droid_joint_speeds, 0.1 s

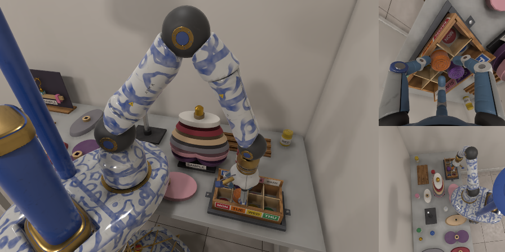R joints 57 31 -2 124 27 27 -116, 293 -298 100, 16 9 -98, 83 53 18, 51, tips 0 -34 147, 29 17 146, -29 17 147. Torso joints 577. Base. Camera -186 -475 740, 62 51 -60, 63 -78 -2

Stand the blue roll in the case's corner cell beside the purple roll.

[-0.22, -0.54, -0.22, -0.08, -0.30, 0.59, 0.40, 0.64, 0.000, 0.000, 0.000, 0.000, 0.000, 0.000, 0.000, 0.000, 0.000, -0.001, 0.000, 0.000, 0.00]
